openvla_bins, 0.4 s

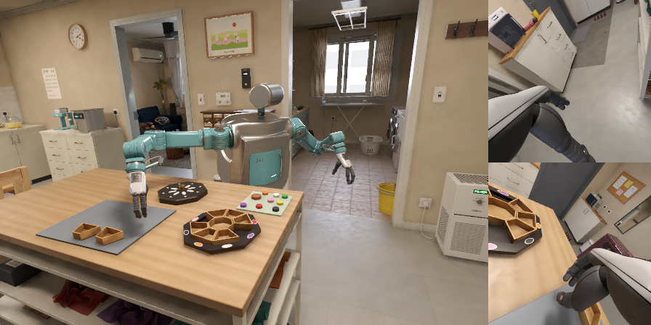R -345 169 918, 4 96 28, 21 26 -94, 22, tips 15 28 124, 21 64 125, 4 65 125. L 545 84 1499, -5 90 43, -47 -41 78, 96, tips 15 12 123, 21 -106 124, 4 -106 125. Base. Camera 1337, -4 -96 -28

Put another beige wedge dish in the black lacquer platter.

55 129 132 130 181 144 47 128 126 129 128 130 129 128 128 128 128 128 128 128 128 128 255 128 128 128 128 128 128 128 128 128 128 128 128
